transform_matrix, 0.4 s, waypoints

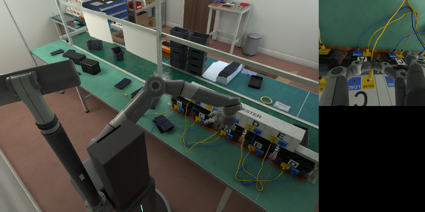R -236 -643 935, 18 -29 -94, 98 15 14, 0, tips 0 -13 158, 30 94 177, 0 8 161, -30 94 177. Base. Camera -519 213 1868, 51 -53 -68, -74 -67 -3
matrix: -0.098 0.980 0.175 -0.236 0.947 0.146 -0.287 -0.643 -0.307 0.138 -0.942 0.935; gripper: 0.000; thumb: 0.000 -0.013 0.158; index: 0.030 0.094 0.177; middle: 0.000 0.008 0.161; ring: -0.030 0.094 0.177
base: 0.000 0.000 0.000

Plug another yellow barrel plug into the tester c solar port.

matrix: -0.099 0.980 0.172 -0.236 0.959 0.140 -0.246 -0.649 -0.265 0.141 -0.954 0.934; thumb: 0.000 -0.007 0.155; middle: 0.000 -0.001 0.156
